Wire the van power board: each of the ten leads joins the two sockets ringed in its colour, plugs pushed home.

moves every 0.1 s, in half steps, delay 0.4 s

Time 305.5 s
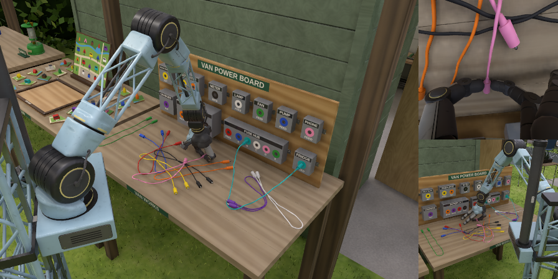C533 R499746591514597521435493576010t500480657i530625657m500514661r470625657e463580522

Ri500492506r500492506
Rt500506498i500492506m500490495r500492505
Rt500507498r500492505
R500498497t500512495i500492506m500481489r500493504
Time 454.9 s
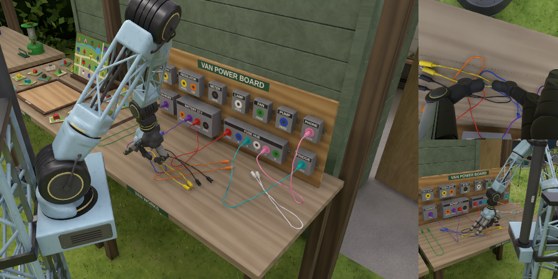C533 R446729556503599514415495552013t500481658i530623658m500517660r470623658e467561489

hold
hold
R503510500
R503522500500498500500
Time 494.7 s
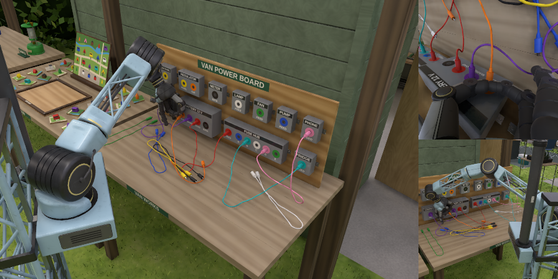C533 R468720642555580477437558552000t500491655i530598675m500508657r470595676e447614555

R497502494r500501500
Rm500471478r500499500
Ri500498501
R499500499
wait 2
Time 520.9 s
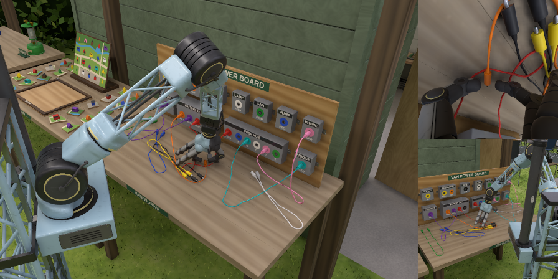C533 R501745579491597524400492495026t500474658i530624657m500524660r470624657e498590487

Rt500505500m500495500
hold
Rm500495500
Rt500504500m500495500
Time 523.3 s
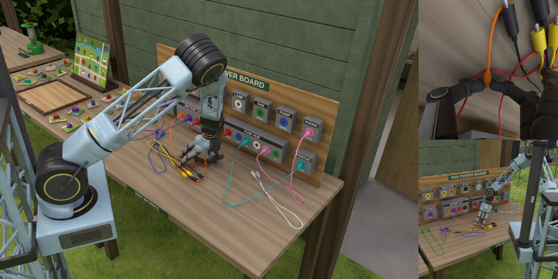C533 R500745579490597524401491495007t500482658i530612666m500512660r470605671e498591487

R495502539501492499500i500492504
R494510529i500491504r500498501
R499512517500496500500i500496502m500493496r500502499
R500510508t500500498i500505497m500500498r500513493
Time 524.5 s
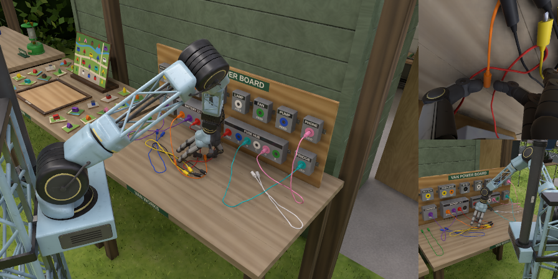C533 R500746589488597523401491488022t500476658i530618662m500521660r470619662e500596492

R502464493
R502462482t500502500
R504468478
R502478479
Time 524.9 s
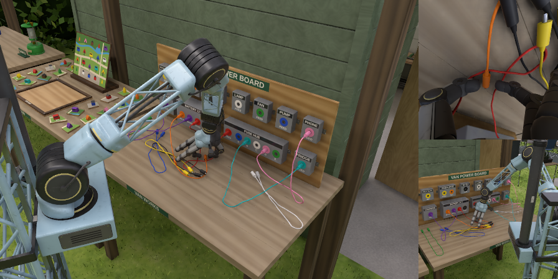C533 R500745589489597523401491488028t500472658i530624657m500523660r470625657e499595492

R502490485
Rt500501500
hold
hold
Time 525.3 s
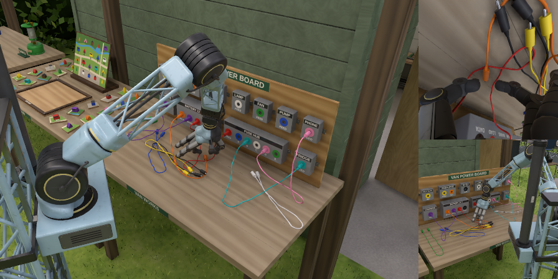C533 R500738586489597523401491488027t500473658i530624657m500523660r470625657e498590487

R498510504500502500500
R500522508500504500500t500502499i500499501m500496499r500499501
R501532513500506500500t500501500i500501500m500499500r500499500
R504534513500506500500i500500501m500498499
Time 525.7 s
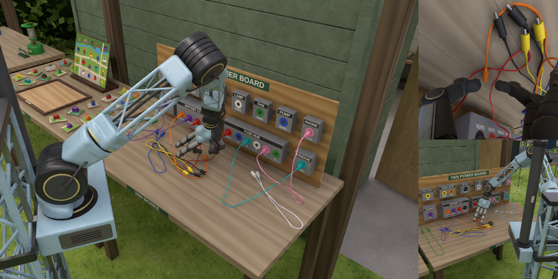C533 R501736584489597523401491489026t500474658i530624657m500523660r470625657e498589485

R501530507t500504499i500495504m500494498r500498502
R501524501t500499500i500499500m500499500r500503497
R500516500t500503499i500499501m500496499r500503497
R500508500t500500501i500503497m500503502r500505496
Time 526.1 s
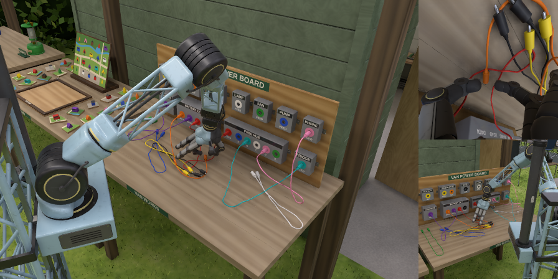C533 R501740586489597523401491491023t500475657i530624657m500522660r470624658e498591488

R500506494m500503501
R499506487i500504496
R499506484r500504496
R501506483t500498502
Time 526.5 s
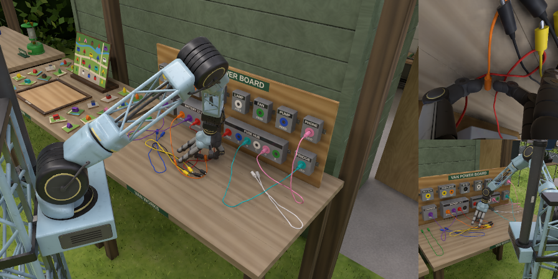C533 R501745587489597523401491492019t500477656i530619662m500519659r470620661e499594491

R501508489
R500510492t500500502m500498500r500503498
Rt500503501m500495500
hold
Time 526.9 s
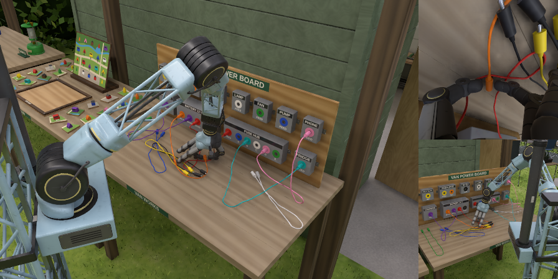C533 R501746586490597524401492492021t500477657i530623658m500522660r470623659e499594491

Rt500499501m500495500
Rt500497502m500495500
Rm500495500
Rm500495500
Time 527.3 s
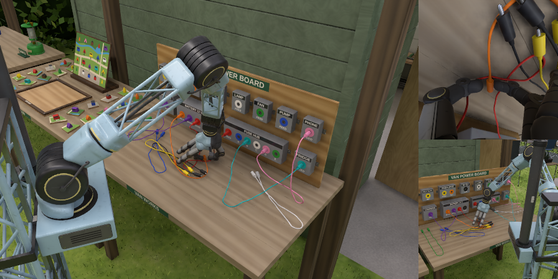C533 R501746585490597524401492492018t500478656i530624657m500520660r470623658e499594490

Rt500500501m500499499
Rt500503500i500497503m500496497r500496503
Rt500506499i500493506m500492495r500493506
Rt500506499m500490495r500492506
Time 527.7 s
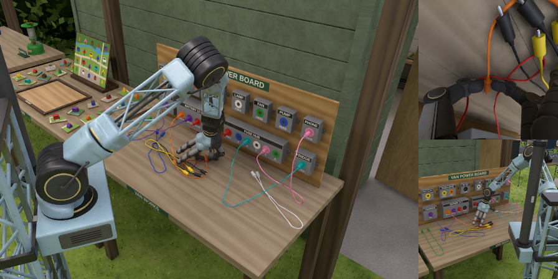C533 R501746585490597524401492492012t500479656i530624657m500514660r470624657e499594490

Rt500504500i500492506m500494497r500492506
Rt500504500i500492506m500493497r500492506
Rt500505499i500492506m500492496r500492505
Ri500492505m500491496r500492505
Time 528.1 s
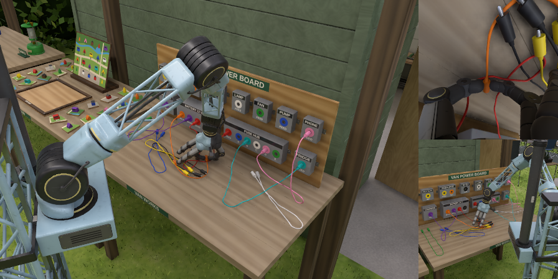C533 R501746584490597524401492492008t500480655i530622659m500512659r470621659e499594490

Rt500506499i500492505m500490495r500492505
Ri500492505m500489495r500493504
Rt500507498i500492505r500493504
Ri500492505m500489494r500492504
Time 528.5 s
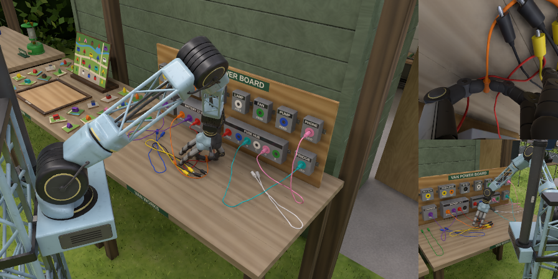C533 R501746584490597524401492492008t500480656i530613666m500512659r470612667e499594490

hold
R497500497t500510497i500492505m500486492r500499501
R497488497i500494503m500485491r500505498
R499464499t500511496i500498501m500484491r500508496
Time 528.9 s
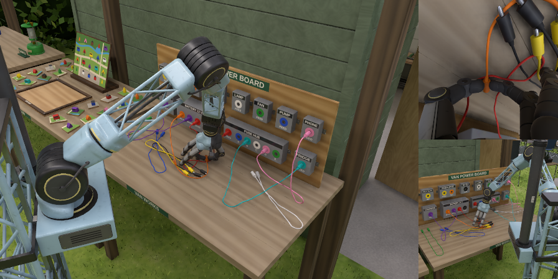C533 R501746584490597523401491492007t500480656i530610668m500511660r470603672e499594490

R499436499t500511495i500502499m500482490r500507496
R496412498500504503500t500512494m500481489r500505497
R490394498500508508500
R474390510499518520500t500513493m500480487
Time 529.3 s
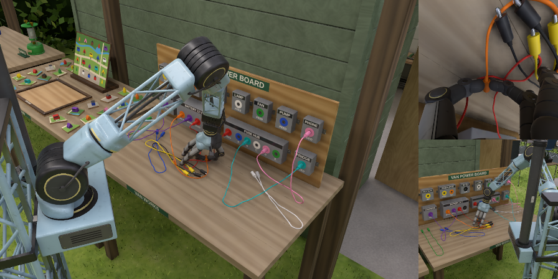C533 R501745584489597523401491492007t500481658i530606671m500511660r470600674e499593489

R453394526499532531500
R434406541501540540500t500513492i500499500m500479486
R423414549505542544500t500514492m500478485
R417422551509544546500m500477485r500499501
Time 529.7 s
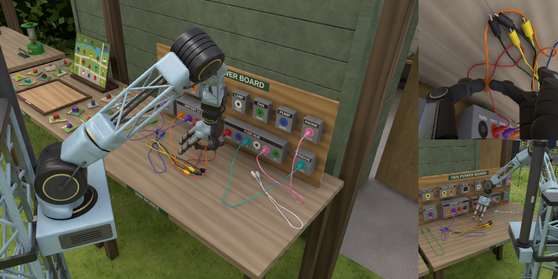C533 R500728584488596524401489495006t500482658i530608670m500512661r470607670e495584481

R412428555514544545500
R414432560518544543500t500515491i500499501m500476483r500498501
R416432563519542542500
R439438572520538536500t500516490i500498501m500475482r500498501
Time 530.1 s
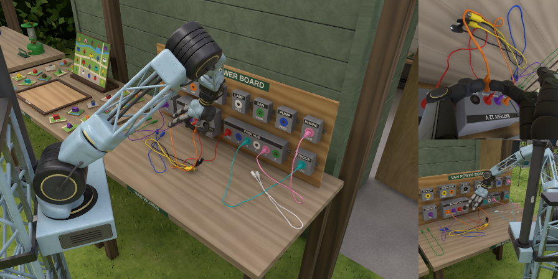C533 R487707591471591530409464521006t500482658i530607670m500512661r470607670e494580475

R469448585520532528500
R502464588516522521500t500517490i500498501m500474481r500498501
R529480579t500517489i500498501m500473480
R542492564504504504500e511530539
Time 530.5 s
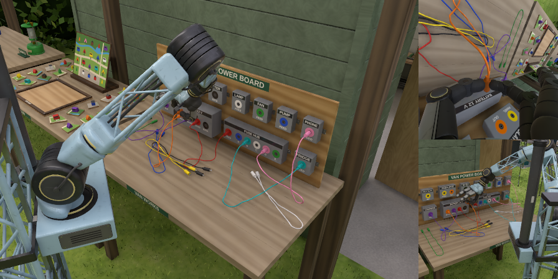C533 R469692604459576551434437541006t500482658i530606670m500512661r470605671e496580469

R540496553t500518488i500498501m500472479r500498501e507524534
R532498538e507520526
R527500527t500517489i500496502m500473480r500496502e506516519
R515500516t500514492i500492504m500478485r500492504e502508511
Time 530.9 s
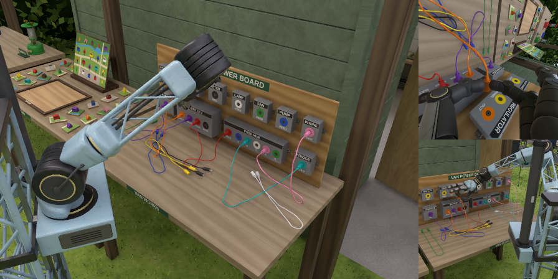C533 R468683622458564564451425544006t500482658i530604671m500512661r470604672e500587473

Rt500511493m500481488e501504504
Ri500494503
hold
hold
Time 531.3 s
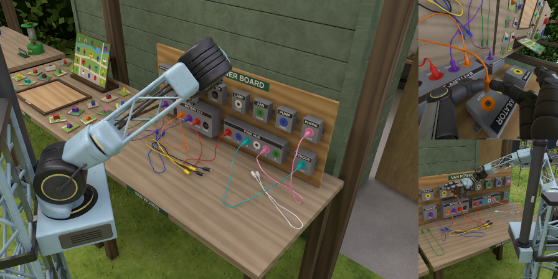C533 R475683630458564565452424543006t500482658i530602672m500512661r470602673e501591480

hold
hold
hold
hold
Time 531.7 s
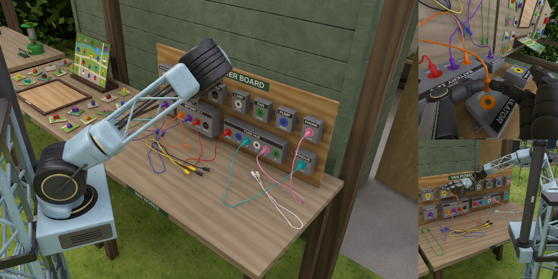C533 R476683631458563565452424543006t500482658i530595676m500512661r470595676e501591480

hold
R503498503501500501500
R507496505
R510494505
R507492505501500499500
R507494505
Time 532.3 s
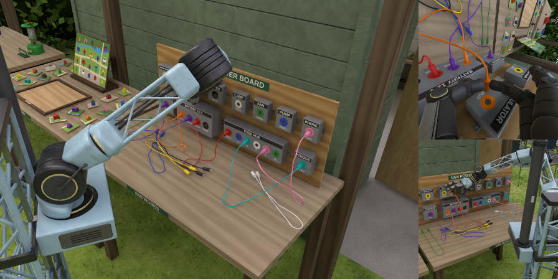C533 R476683631458563565452424543006t500482658i530594676m500512661r470595676e501591480

R510494505
R510494505
R508494506
R507496507
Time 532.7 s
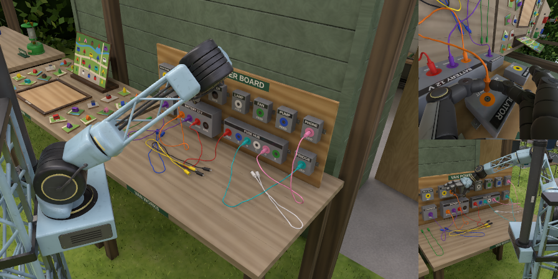C533 R477682632458563566452423543006t500482658i530594676m500512661r470595676e502592480

R507496507503498500500
R505498509
R505502509500500500500
R504504510
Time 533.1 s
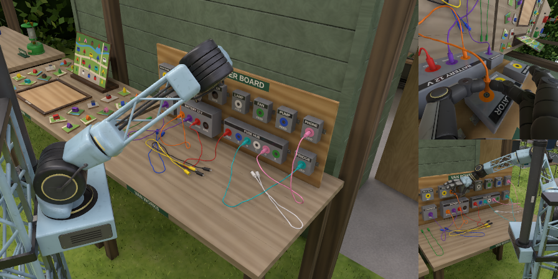C533 R479681634458563566452423542006t500482658i530594676m500512661r470595676e502593481

R504502510
R505500509
R508500509t500513492m500480486
R509498510t500515491m500477484
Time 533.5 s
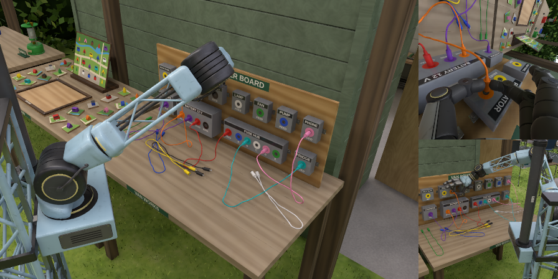C533 R481680635458562566452423541006t500482658i530594676m500512661r470595676e503594482

R511498509t500517489m500473481
R511496509t500519487m500471477
R511498512t500521485m500468474
R512498513t500524483m500465471
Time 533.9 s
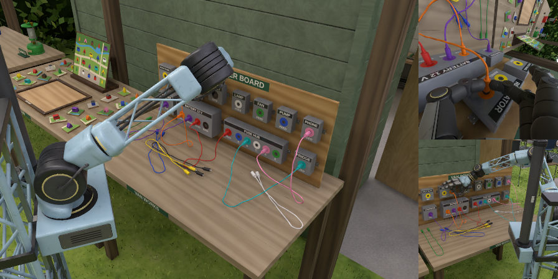C533 R481681637458562566452423542006t500482658i530594676m500511661r470595676e502595484

R500500500500500500500
R499500499
hold
R500498500501500499500
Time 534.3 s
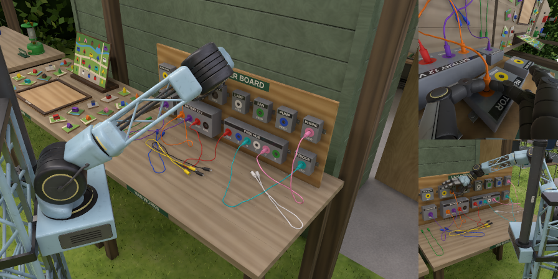C533 R482681639457562566452423542006t500482658i530594676m500511661r470595676e503596485

hold
hold
R500498497
R499498496
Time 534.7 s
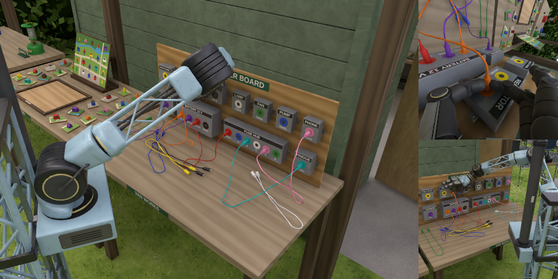C533 R483681639457562566452423542006t500482659i530594676m500511661r470595676e503596485

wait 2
Rt500512492m500480487
R499498499t500499500m500499500
Rm500501500
Rt500499500
Rt500499500m500502500
R497500497t500499500
R482500481t500495500i500502499m500506500r500502499
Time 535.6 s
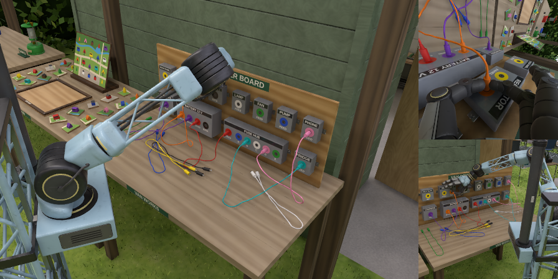C533 R483681639458562566452423542006t500482659i530594676m500511661r470595676e503596485

R468498462t500494499i500515492m500507499r500515492
R455486433t500496499i500517491m500505499r500517491
R450474413t500501499i500517490m500501499r500516490
R449462403497500497500t500499500i500515489m500503500r500516489
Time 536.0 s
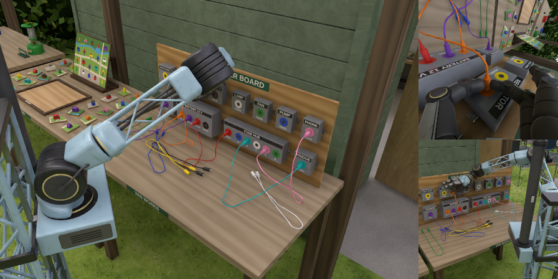C533 R482681638458562566451423542009t500480659i530594676m500513661r470595676e503596485

R449466406492502494500t500497500i500513490m500505500r500513490
R442504442485502487500t500497500i500510492r500510492e440424487
R434548481477504481500t500499500e433438548
R437566508475504479500i500503498e428450582
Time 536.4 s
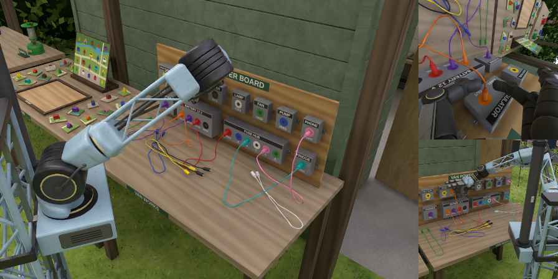C533 R474678626458562566451423541019t500476658i530610668m500518660r470610668e501589474

R450558513477504481500r500501499e428458582
R460546509478504482500i500501499e430466577
R464546511480504483500e431472576
R463548512481504482500t500504500m500496499e431476576
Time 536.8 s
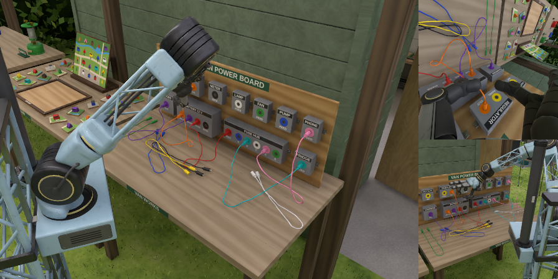C533 R462679613466571561446432550025t500474658i530623658m500523660r470623658e490573470

R461548511481504482500t500505500m500494499e433484575
R461546511480506483500e437492574
R463548512481506485500t500504500m500496500e443500574
R461550514480504483500t500501499i500499501m500497499r500499501e447508575
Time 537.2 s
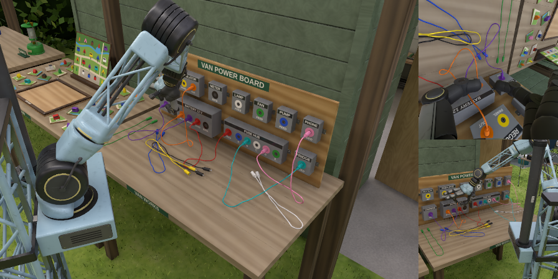C533 R453691615477584550440448561025t500474658i530624657m500523661r470624657e476567486

R457556512477506481500t500508496i500496504m500486493r500495504e454522583
R453564513474506480500t500501500i500501500m500500501r500501500e462538586
R454572515475506482500t500504499i500498501m500494498r500499501e466550590
R454582515477506483500t500498502i500501499m500507504r500503498e459556594
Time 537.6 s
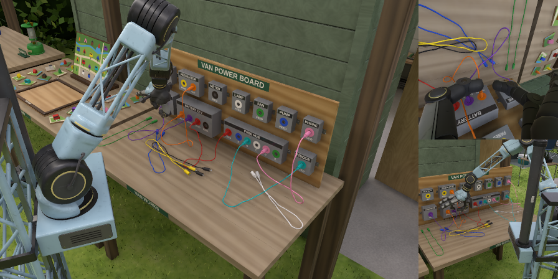C533 R445701618488592538437464569015t500479658i530625657m500518660r470624657e465565502

R460588512481506485500i500502498e449552590
R468582510i500503497e454544571
R483568505497500497500i500505496e472534547
R494548500
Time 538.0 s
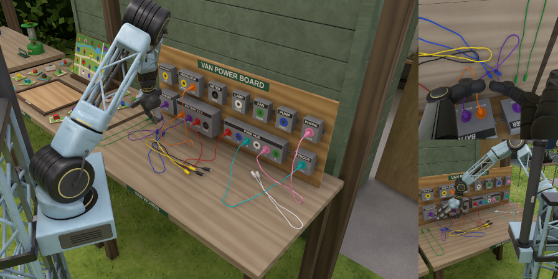C533 R436715621502598521437484576006t500483657i530624658m500512658r470623658e457573519

R499532499500500500500
R497514500
hold
hold
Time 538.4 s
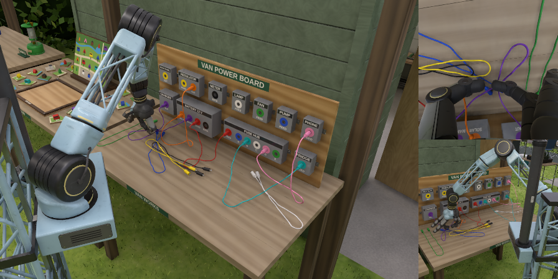C533 R430732623509599512438496579012t500481658i530621660m500517660r470625657e449583535

R499510501500496500500
R497522506500492500500
R495532507500490500500
R494534505500490500500
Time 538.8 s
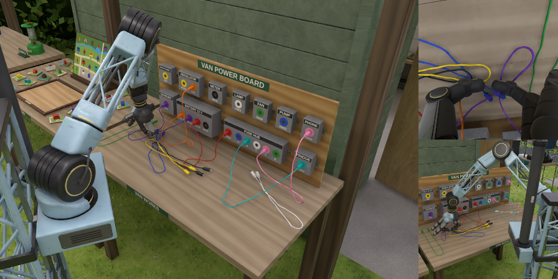C533 R429736623509599512438496579012t500481658i530623658m500517660r470625657e448585537

R494530503
R499524501
R500518500
R500514500
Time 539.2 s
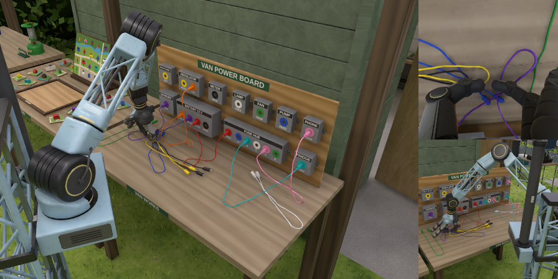C533 R428740624508599512435496576012t500481658i530624658m500517660r470625657e449588539

R500508500
hold
Rt500501501i500501499m500498500
Rt500505501m500495500
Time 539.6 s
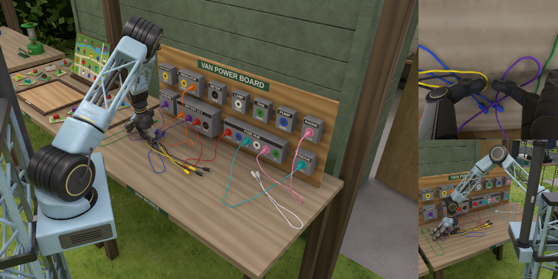C533 R428746624508599512433496574012t500481658i530624658m500517660r470625657e448592542

hold
Rm500495500
Rt500503501m500495500
Rt500503501
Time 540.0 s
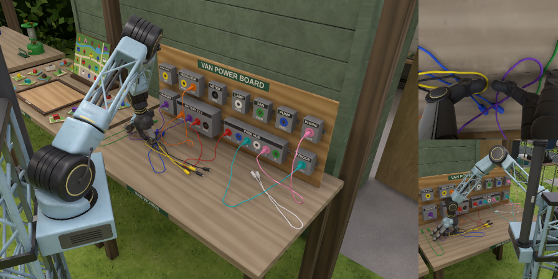C533 R428747624508599512433496574012t500481657i530623658m500517660r470625657e448592542

Rm500495500
Rt500503500m500495500
Rt500504500m500495500
Rt500499500m500499499
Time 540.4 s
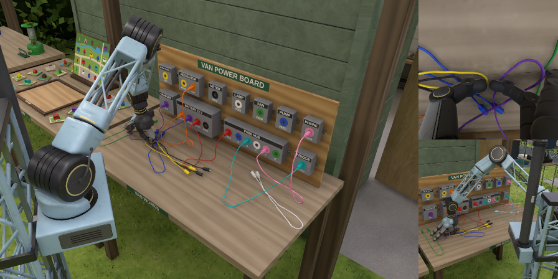C533 R428747624508599512433496574001t500486657i530623659m500511660r470625657e448592542

Rt500502499i500501499m500495497r500499501
Rt500505497i500497503m500490494r500495505
R501504499500498500500t500507496i500493506m500487493r500491508
Ri500491507r500491507
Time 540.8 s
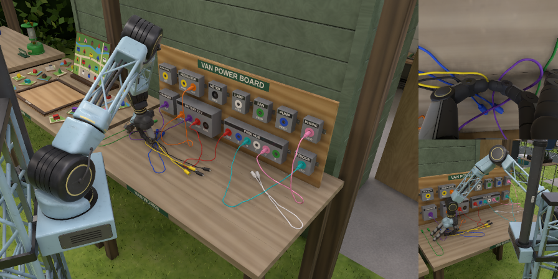C533 R428746624508599513433496574000t500488658i530623659m500509661r470625657e448592542

R501504499500500500500i500491507r500492506
Ri500491507r500492506
Rm500488493r500492505
Ri500491506r500492505
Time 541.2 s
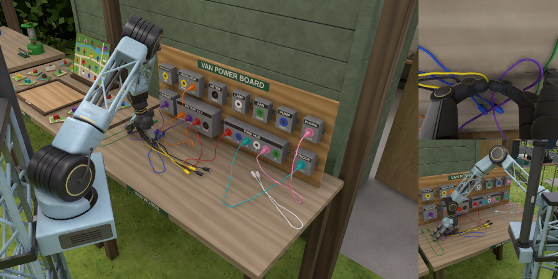C533 R428747625507599513432495573000t500488657i530619662m500509660r470619662e448592542

Rr500494504
Rr500493504
hold
R503498497t500511493i500497502m500481487r500499500
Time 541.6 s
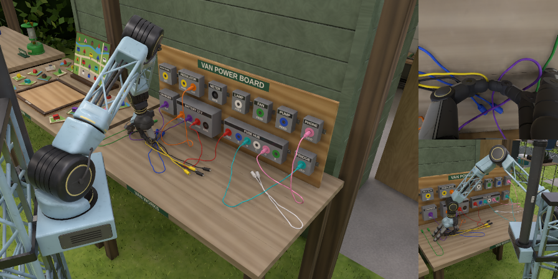C533 R428746625506599514432494573000t500488657i530616664m500508660r470609669e449592542

R503482497t500518488m500471478r500499500
R502456496t500521485i500498501m500467472r500498501
R499422499t500521485i500501500m500467472r500496502
R499394499i500502499m500467473r500495502
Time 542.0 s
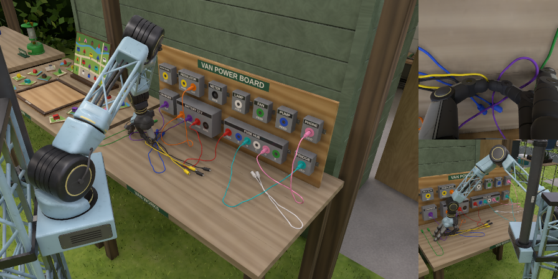C533 R427746625505599514432493573000t500488657i530612667m500508660r470602673e450592541

R500374500r500496502e505440444
R500362500t500521485m500466472r500496502e506438438
R500356500499500501500m500466471
R499358501t500522484
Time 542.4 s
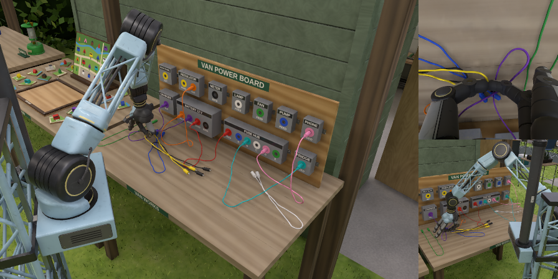C533 R428734624507599513433495574000t500489657i530606671m500508660r470600674e449586537

R500362500500500503500
R503370497
R506382492
R510398488501500501500
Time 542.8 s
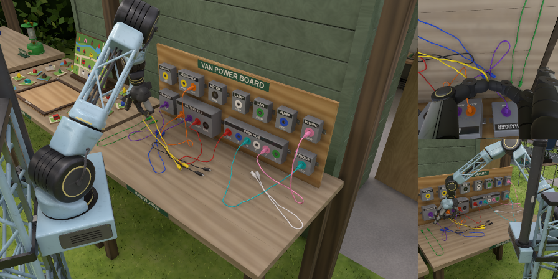C533 R428705624507599513432495574000t500489657i530608670m500508660r470595676e449573525

R516414482e501468450
R530434467
R542454454
R549468441
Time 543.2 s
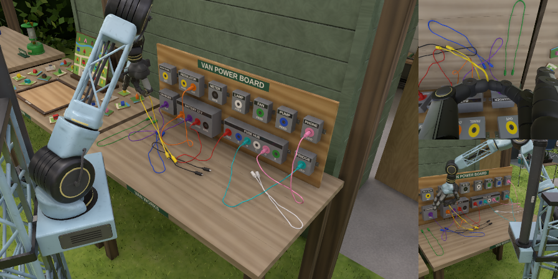C533 R428679623506599514432494573000t500489657i530608670m500508660r470595676e447562513

R555474433500502503500t500520486m500468474r500499500
R552468439t500518488i500499500m500471478r500498500
R539450456t500520486m500468474r500499500
R519436477500500500500t500522483m500465470
